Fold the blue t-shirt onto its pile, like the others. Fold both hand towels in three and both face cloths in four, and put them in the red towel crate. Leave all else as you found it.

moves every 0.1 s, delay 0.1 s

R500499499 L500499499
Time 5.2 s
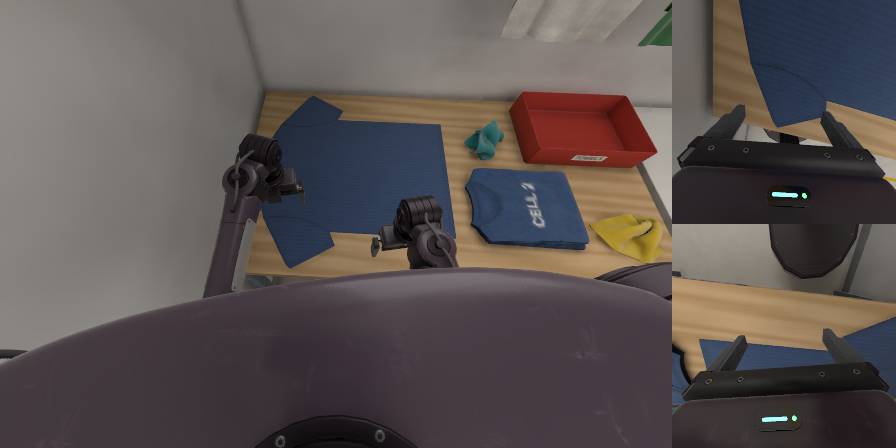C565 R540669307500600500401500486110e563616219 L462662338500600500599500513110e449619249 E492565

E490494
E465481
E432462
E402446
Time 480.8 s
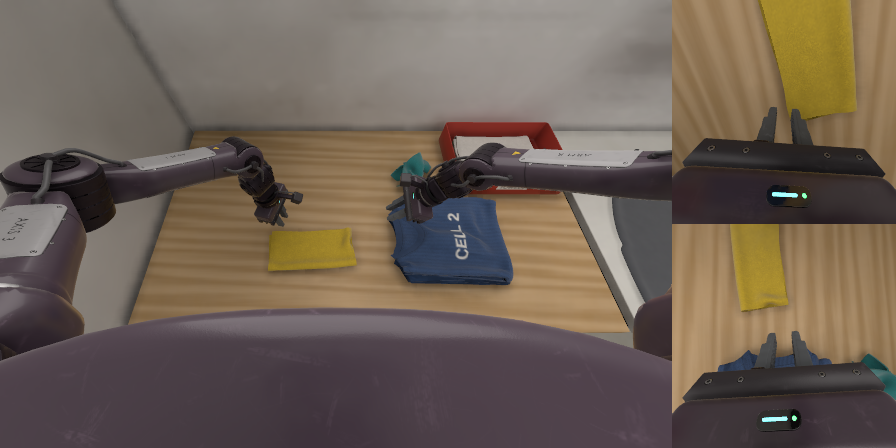C562 R539663343450586511500487599022e610554288 L460681348511599503469506405020e409573298 E500562

L501499498500501499500
L500500499
R499500499 L499500499500500500500
hold
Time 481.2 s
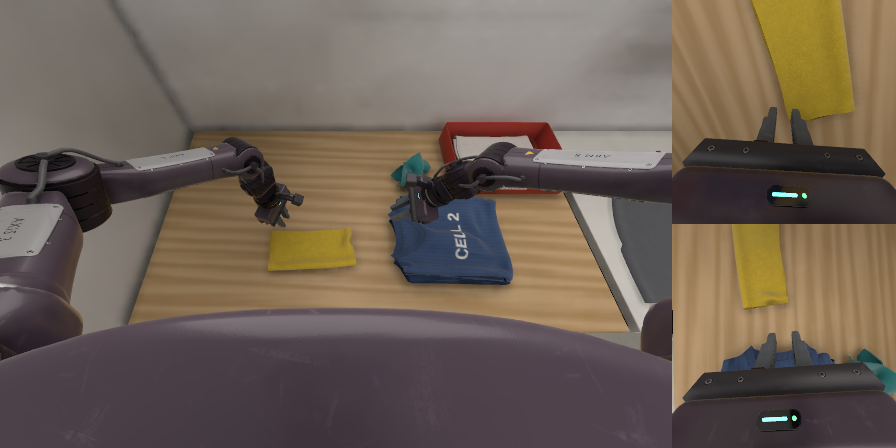C562 R541661342450586512500486599022e612553286 L461680347513599503466507406020e408573298 E500562

hold
hold
R500500499
hold
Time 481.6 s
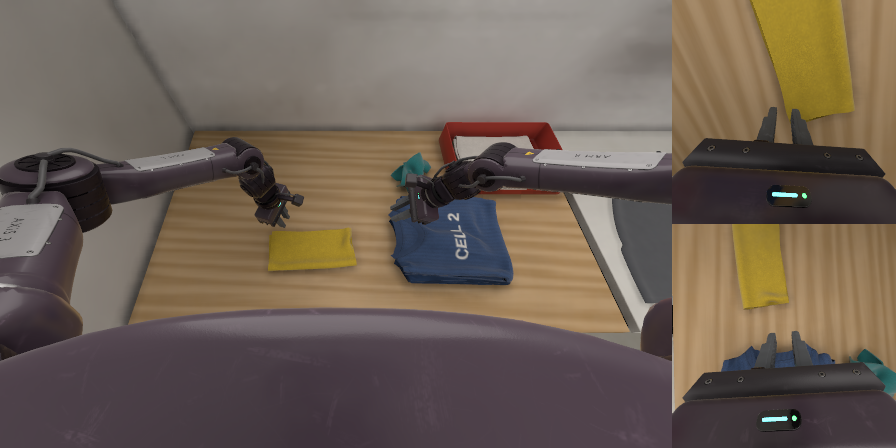C562 R541661342450586512500486599022e612553286 L461680347512599503466507406020e408573298 E500562

hold
hold
hold
R502498498498505500528 L502499498500502500525
R505496497496510500500 L505499497500504500500
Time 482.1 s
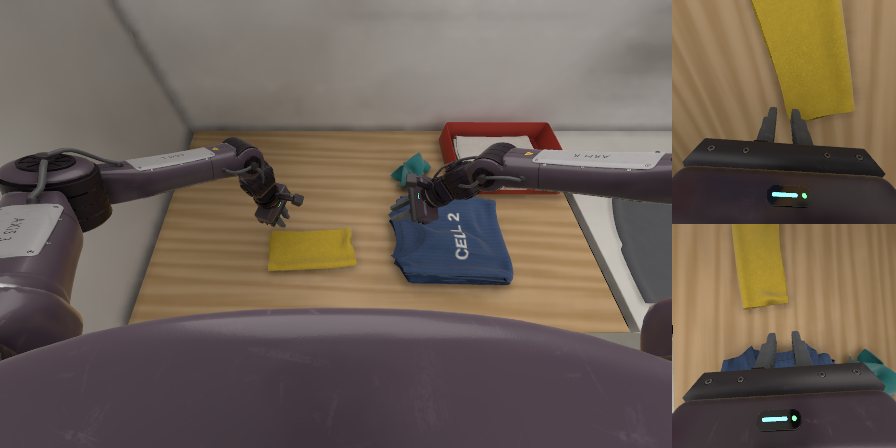C562 R541661342450586512500486599022e612553286 L461681347512599503466507406020e408573298 E500562

R506495497495511500500 L506499497500505501500
R506495497494511500500 L507499497500505501500
R506495497494512500500 L507499497500505501500
R507495497494513500500 L507500497499505501500
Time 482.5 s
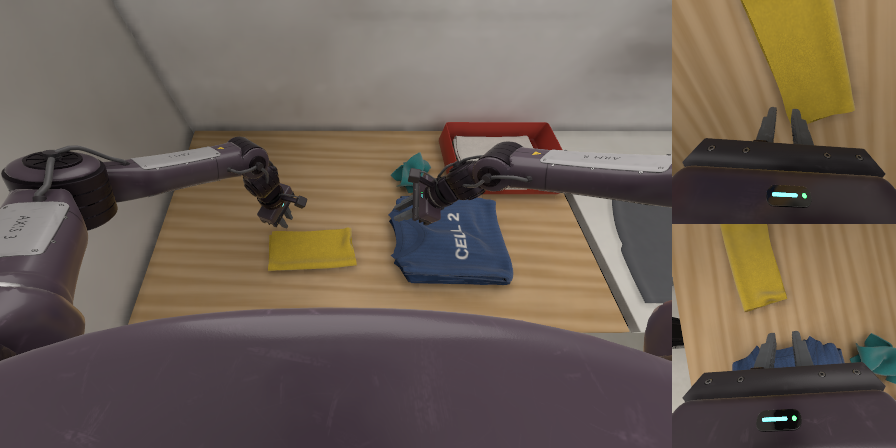C562 R543659341452587513516494598030e614553284 L463680347511599502459507409028e410573300 E500562

R507494497494513500500 L508499497499506500500
R507494497494514499500 L508499496500506500500
R506494497493514499500 L508499496500506501500
R506493498493514500500 L508499497500506501500
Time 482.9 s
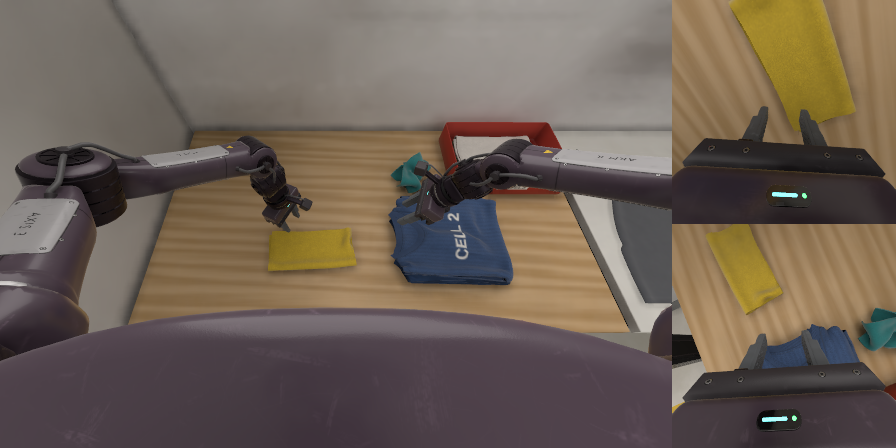C562 R546657341455588515536503593050e616552281 L467680346511599500451505413045e413573301 E500562

R507493498493515500500 L509499497500506501500
R507493498493515500500 L509500496500506501500
R506492498493515500500 L510499496499506501500
R506491498492515500500 L510499496499507501500
